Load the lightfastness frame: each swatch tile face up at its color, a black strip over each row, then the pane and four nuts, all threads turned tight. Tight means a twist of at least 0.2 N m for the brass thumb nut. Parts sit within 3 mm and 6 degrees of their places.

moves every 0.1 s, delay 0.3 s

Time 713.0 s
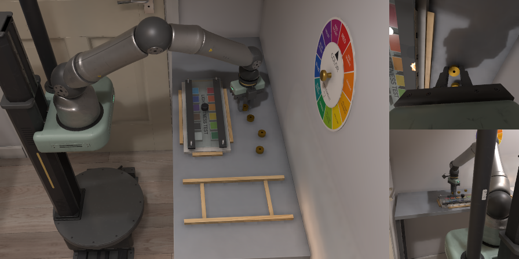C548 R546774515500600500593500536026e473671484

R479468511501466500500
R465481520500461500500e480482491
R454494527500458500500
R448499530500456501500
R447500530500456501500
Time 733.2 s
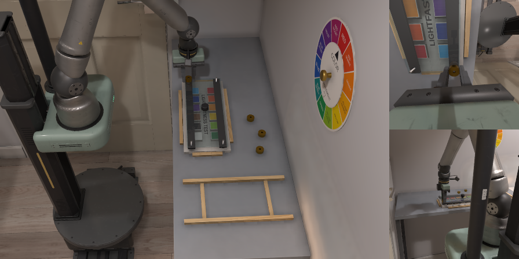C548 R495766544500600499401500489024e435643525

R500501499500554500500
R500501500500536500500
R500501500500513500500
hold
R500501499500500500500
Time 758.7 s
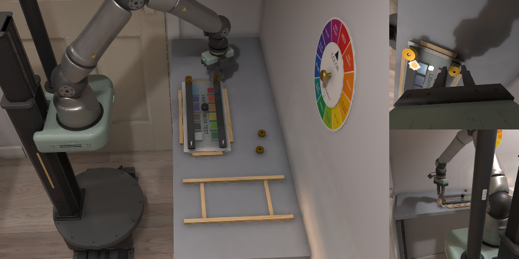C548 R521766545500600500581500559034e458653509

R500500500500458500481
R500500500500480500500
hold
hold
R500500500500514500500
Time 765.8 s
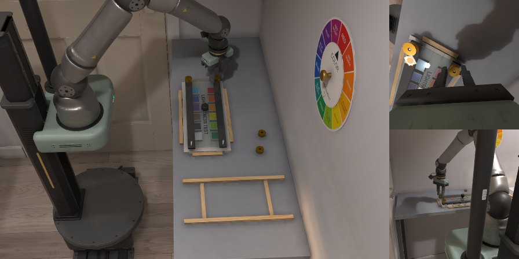C548 R521766545500600500573500569034e458654508

R500500500500458500481
R500500499500481500500
R500500500500496500500
hold
R500500500500513500500
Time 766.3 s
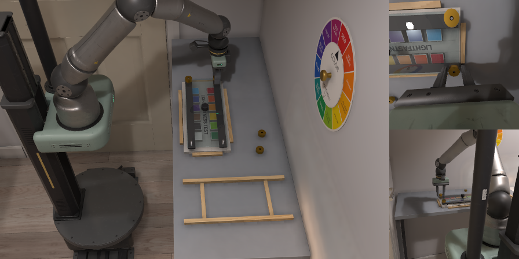C548 R521766545500600500490500600034e462656500

R500500500500535500500
R500500500500549500500
R500500500500554500500
R500500500500555500500
R500500500500554500500
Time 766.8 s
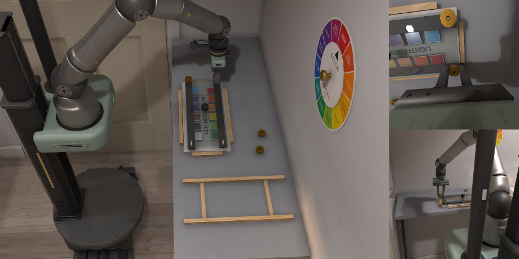C548 R521766545500600500496500600026e461656502

R500500500500554500500
R500500500500554500500
R500500500500554500500
R500500500499554500500
R500500500499555500500
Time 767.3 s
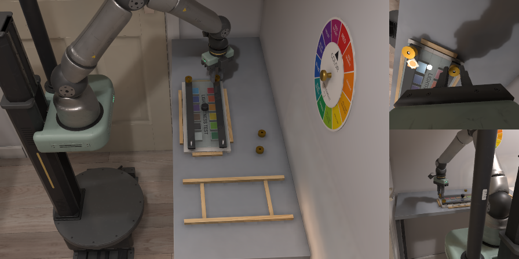C548 R521766545500600501589500545026e457653510

R500500500500555500500
R499500500500554500500
R499500500500554500500
R499500500500554500500
R499500500500554500500
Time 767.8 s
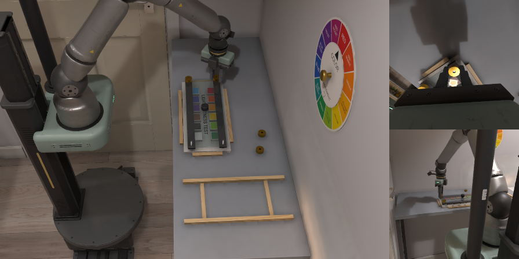C548 R521766545500600500584500445026e454652518

R499501500500554500500
R499501500500554500500e495502518
R499501500500554500500
R499501500500555501500
R499501500500555501500
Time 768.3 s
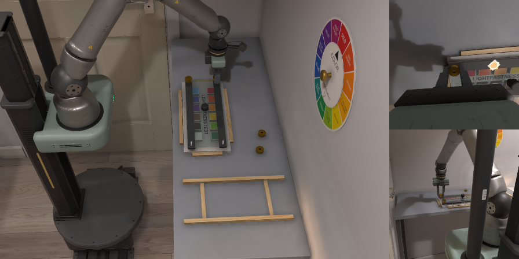C548 R521766545501600500495500400026e452652526

R499501500500554500500
R499501500500554500500
R499501500500554500500
R500501500500554500500
R500501500500554500500
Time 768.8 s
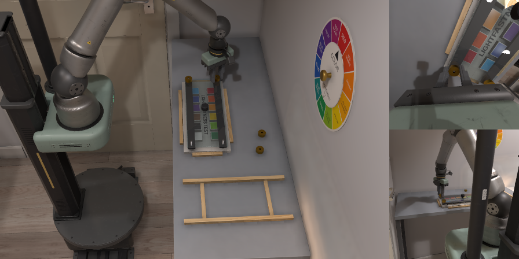C548 R521766545500600500411500455026e449654535

R500501500500554500500
R500501500500554500500
R500501500500555501500
R500501500500555501500
R500501500500542500500e495509518
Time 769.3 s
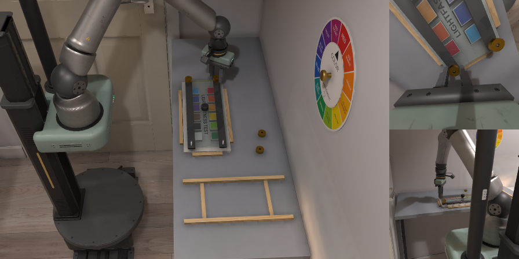C548 R521766545500600500416500554026e446656544

R500501500500519500500
hold
hold
R500501500499500500510
R500501500499500500508
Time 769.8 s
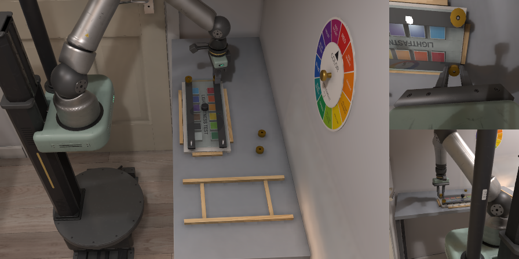C548 R521766545500600501481499598026e444661553

hold
hold
R500499500500496500500
R500500500500477500500
R500500500500456500500
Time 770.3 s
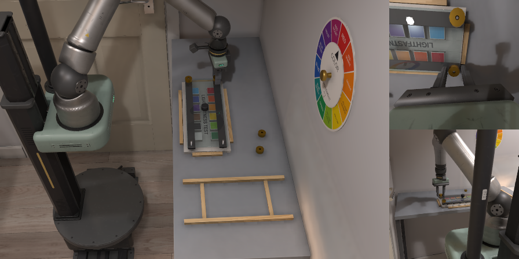C548 R521767545500600500481500598034e444661553

R500500499500447500500
R500499500500446500500
R500500500500446501500
R500500500500446501500
R500500500501445500500
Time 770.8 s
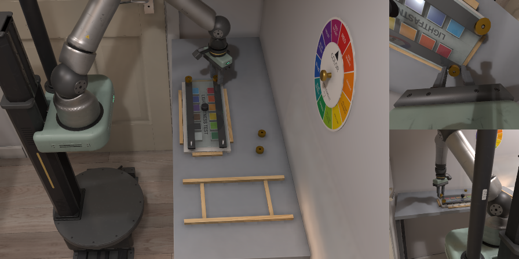C548 R521767545500600500432500573034e445658547

R500499500501446500500
R500500500500446500500
R500500500500446500500
R500500500500446500500
R500500500500446500500
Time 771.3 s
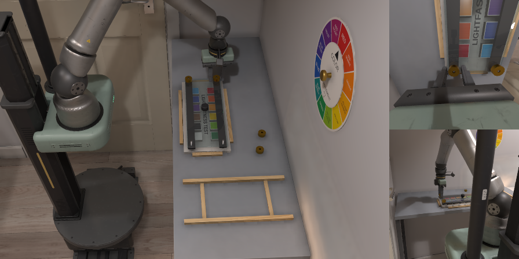C548 R521766545500600500403500477034e448654537

R500500500500446500500
R500500500500446500500
R500500500500445500500
R500500500500445500500
R500500500500446500500
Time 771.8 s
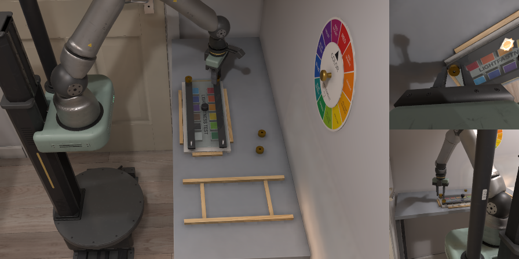C548 R521766545500600500471500404034e451653529

R500500500500446500500
R500500500500446500500
R500500500500446500500
R500500500500446500500
R500500500500446500500
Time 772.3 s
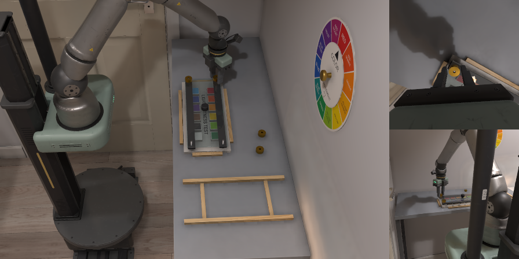C548 R521766545501600500569500427034e454652520

R500501500500446500500e505502489
R500501500500446500500
R500500500500446500500
R500499499500446500500
R500500500500446500500
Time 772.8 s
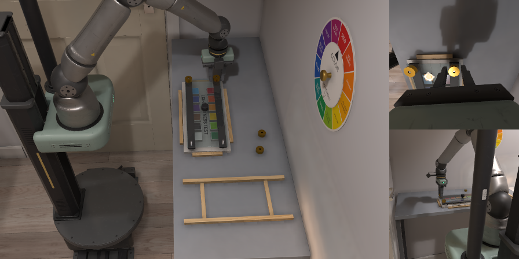C548 R521766545500600501597500523034e457653512

R500501500500446500500
R500500500500445500500
R500499500500449500481
R500500500500469500500
hold
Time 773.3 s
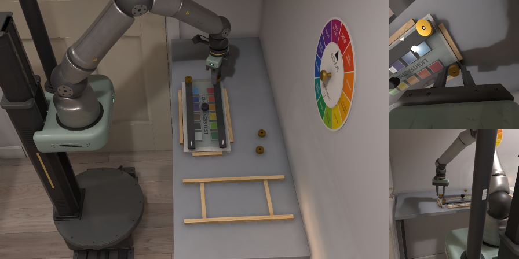C548 R521767545500600500529500596034e460655504

hold
R500500500500504500500
R500501500500524500500
R500501500500545500500
R500501500500554500500
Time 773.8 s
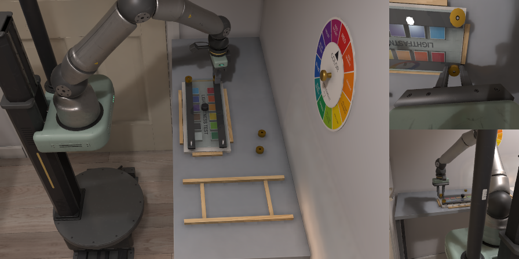C548 R521766545500600500481500598026e462657499

R500501500500555500500
R500501500500555500500
R500501500500556500500
R500501500500556500500
R500501500499555500500
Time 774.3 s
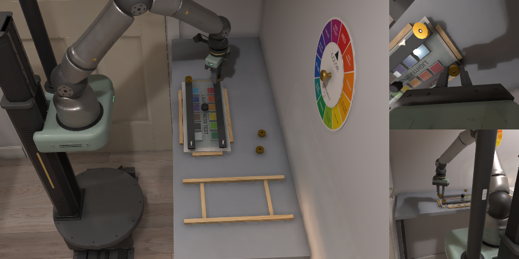C548 R521766545500600500556500583026e459654506

R500501500499555500500
R500501500500555500500
R500501500500556500500
R500501500500556500500
R499501500500555500500
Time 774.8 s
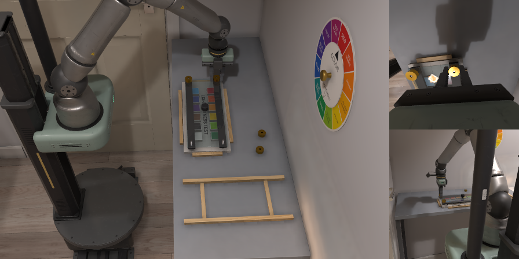C548 R521766545500600500600500491026e456653515

R499501500500555500500
R499501500500555500500
R499501500500555500500
R499501500500556500500e494502519
R499501500500555501500
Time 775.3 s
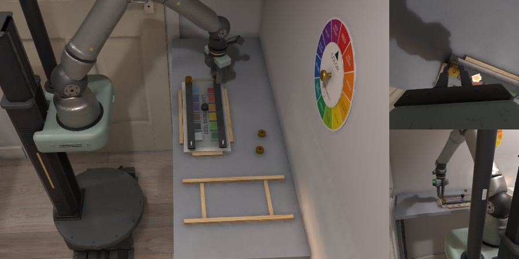C548 R521766545500600500540500408026e453652523

R500501500500555501500
R501501500500555500500
R500501500500555500500
R500501499500556500500
R500501499499556500500
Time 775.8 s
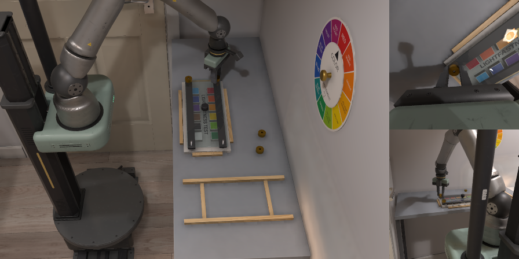C548 R521766545500600500448500415025e450653532

R500501499499555500500
R500501499500555500500
R499501499500556500500
R499501499500556500500
R499501499500555501500
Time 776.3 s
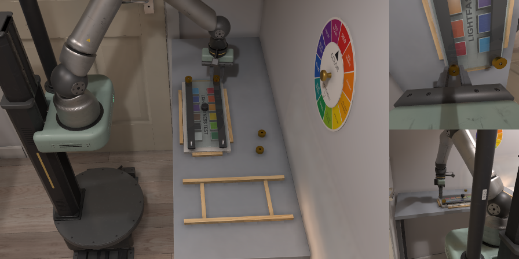C548 R521767546500600500401500515024e447655541

R499501499500555501500
R499501500500552501500
R499501500500532501500
hold
R499501500500502500500
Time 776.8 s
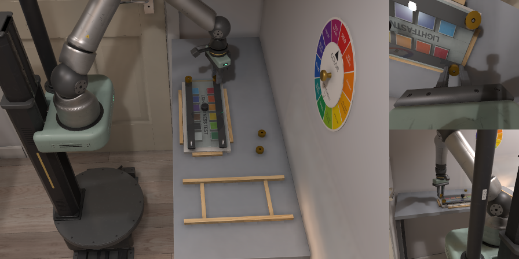C548 R521767545500600500466500594024e445660551

hold
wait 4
R499501500500500501516
hold
hold
hold
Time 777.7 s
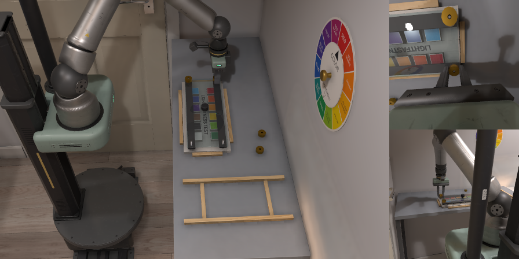C548 R521767545500600500493500600024e444661553

hold
hold
R500498500500497500500
R500495500500491500500e498498500
R501490499500480500500
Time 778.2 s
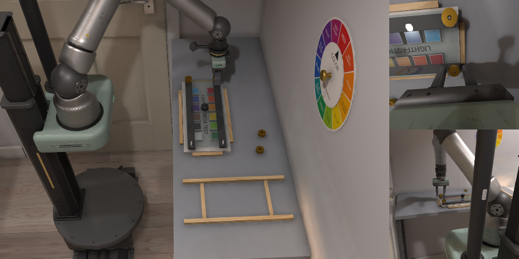C548 R521767545500600500493500600040e444661553

R501485499500467500500
R504483493500459500500
R510485484500455500500
R519490471500452500500
R526496457500451500500
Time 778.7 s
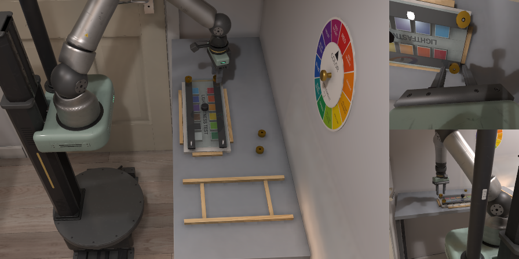C548 R521763545499600500463500593040e443658550

R531500449500450500500
R534500445500447500500
R535500443501446500500
R535500442501446500500
R535500443500445500500
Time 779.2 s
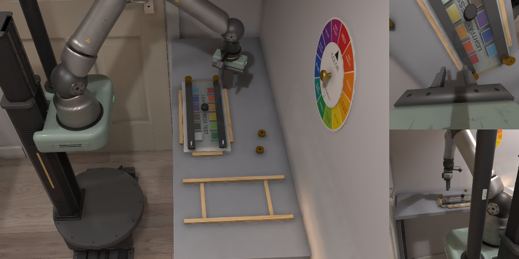C548 R531758530500600499407500537040e453656535

R535501444500446499500
R530506452500448499500
R521514465500451500500
R512519480500457500500
R506522491500465499500
